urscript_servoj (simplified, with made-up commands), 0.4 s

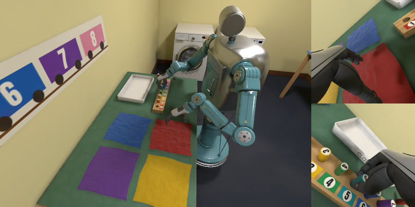R joints 31 27 -43 122 4 -101 60, 457 -166 64, -1 -1 -100, 97 -26 -1, 15, tips 15 29 125, 21 59 126, 4 60 126. L joints 13 47 -24 138 21 -87 47, 402 242 83, 0 0 -100, -100 0 0, 96, tips 15 12 123, 21 -106 124, 4 -106 125. Torso joints 287. Base. Camera 576 897 818, -5 -75 -66, -100 6 1
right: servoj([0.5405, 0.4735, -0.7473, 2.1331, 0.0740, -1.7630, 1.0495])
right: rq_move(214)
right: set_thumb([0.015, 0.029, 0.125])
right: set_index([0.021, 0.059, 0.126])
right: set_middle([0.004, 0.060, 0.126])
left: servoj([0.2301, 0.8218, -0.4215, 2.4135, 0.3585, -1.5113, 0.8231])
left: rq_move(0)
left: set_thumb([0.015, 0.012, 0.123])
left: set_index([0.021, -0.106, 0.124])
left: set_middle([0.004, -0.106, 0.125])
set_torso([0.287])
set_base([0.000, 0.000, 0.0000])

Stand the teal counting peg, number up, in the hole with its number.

right: servoj([0.5252, 0.4750, -0.7535, 2.1156, 0.0607, -1.7335, 1.0550])
right: rq_move(254)
right: set_thumb([0.015, 0.036, 0.123])
right: set_index([0.021, 0.056, 0.125])
right: set_middle([0.004, 0.058, 0.125])
